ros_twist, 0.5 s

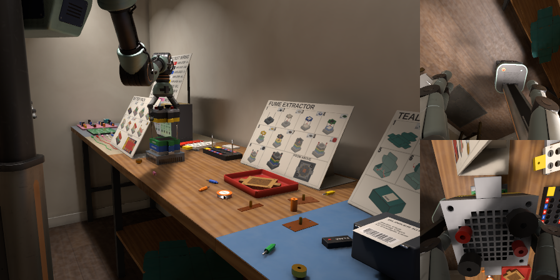R 576 -226 197, 0 0 -100, 63 -78 0, 93, tips 0 -55 146, 12 55 147, -12 55 147. L 368 309 221, 0 0 -100, 0 -100 0, 126, tips 0 75 145, 12 -74 147, -12 -74 147. Base. Camera -797 -615 350, 97 13 -18, 14 -99 0

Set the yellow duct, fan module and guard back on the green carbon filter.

right_twist: {linear: {x: -0.001, y: 0.000, z: -0.022}, angular: {x: 0.00, y: 0.00, z: 0.00}}
right_gripper: {position: 0.078}
right_thumb: {thumb_x: 0.000, thumb_y: 0.000, thumb_z: 0.000}
right_index: {index_x: 0.000, index_y: 0.000, index_z: 0.000}
right_middle: {middle_x: 0.000, middle_y: 0.000, middle_z: 0.000}
left_twist: {linear: {x: -0.001, y: 0.000, z: 0.000}, angular: {x: 0.00, y: 0.00, z: 0.00}}
left_gripper: {position: 0.126}
left_thumb: {thumb_x: 0.000, thumb_y: 0.000, thumb_z: 0.000}
left_index: {index_x: 0.000, index_y: 0.000, index_z: 0.000}
left_middle: {middle_x: 0.000, middle_y: 0.000, middle_z: 0.000}
cmd_vel: {linear: {x: 0.000, y: 0.000}, angular: {z: 0.000}}
